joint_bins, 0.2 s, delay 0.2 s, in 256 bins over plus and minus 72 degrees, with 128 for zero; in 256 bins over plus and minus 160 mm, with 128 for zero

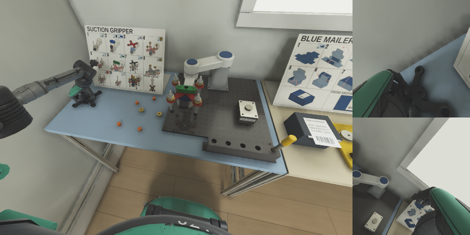R joints 117 45 -53 94 78 -114 42, 478 -213 498, 0 -1 -100, 100 0 0, 96, tips 15 -12 123, 21 106 124, 4 106 125, -13 107 122, -28 104 102. L joints 74 53 -82 49 49 -79 105, 541 596 -17, 0 0 -100, 16 -99 0, 13, tips 17 -27 106, 17 -66 107, 6 -44 72, -10 -40 64, -21 -39 57. Torso joints 230. Base. Head 11 45. Camera 139 16 481, 59 14 -80, 19 -98 -3

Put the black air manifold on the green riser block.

128 128 128 128 128 128 128 255 128 128 128 128 128 128 128 128 128 128 128 128 128 128 128 136 135 125 141 130 121 126 0 128 128 128 128 128 128 128 128 127 128 128 127 128 128 128 129 128 128 128 128 128
